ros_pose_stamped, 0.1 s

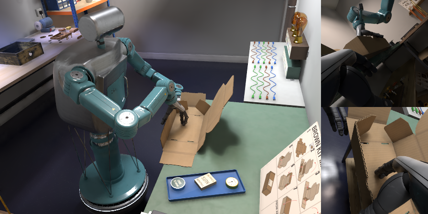R 468 -38 797, -24 -23 -94, 70 63 -34, 96, tips 16 -12 123, 21 106 124, 4 106 126. L 428 185 685, 24 -68 -69, -23 65 -72, 66, tips 15 -7 125, 21 -87 125, 4 -88 125. Base. Camera 808 -1097 1582, -30 80 -52, 95 31 -8
right_pose: {position: {x: 0.4681, y: -0.0382, z: 0.7972}, orientation: {x: -0.402, y: -0.900, z: 0.158, w: 0.065}}
right_gripper: {position: 0.0960}
right_thumb: {thumb_x: 0.0156, thumb_y: -0.0121, thumb_z: 0.1230}
right_index: {index_x: 0.0210, index_y: 0.1057, index_z: 0.1242}
right_middle: {middle_x: 0.0041, middle_y: 0.1062, middle_z: 0.1257}
left_pose: {position: {x: 0.4283, y: 0.1848, z: 0.6853}, orientation: {x: -0.154, y: 0.906, z: -0.389, w: 0.066}}
left_gripper: {position: 0.0659}
left_thumb: {thumb_x: 0.0150, thumb_y: -0.0066, thumb_z: 0.1246}
left_index: {index_x: 0.0210, index_y: -0.0873, index_z: 0.1254}
left_middle: {middle_x: 0.0043, middle_y: -0.0877, middle_z: 0.1252}
base: {forward: 0.0000, left: 0.0000, turn_left: 0.000}

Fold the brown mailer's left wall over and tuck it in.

right_pose: {position: {x: 0.4664, y: -0.0392, z: 0.7871}, orientation: {x: -0.397, y: -0.898, z: 0.175, w: 0.077}}
right_thumb: {thumb_x: 0.0150, thumb_y: -0.0108, thumb_z: 0.1233}
right_index: {index_x: 0.0209, index_y: 0.1054, index_z: 0.1243}
right_middle: {middle_x: 0.0044, middle_y: 0.1210, middle_z: 0.1223}
left_pose: {position: {x: 0.4614, y: 0.1865, z: 0.6836}, orientation: {x: -0.157, y: 0.907, z: -0.386, w: 0.066}}
left_gripper: {position: 0.0657}
left_thumb: {thumb_x: 0.0151, thumb_y: -0.0057, thumb_z: 0.1247}
left_index: {index_x: 0.0209, index_y: -0.0868, index_z: 0.1254}
left_middle: {middle_x: 0.0043, middle_y: -0.0873, middle_z: 0.1252}
base: {forward: 0.0000, left: 0.0001, turn_left: 0.000}
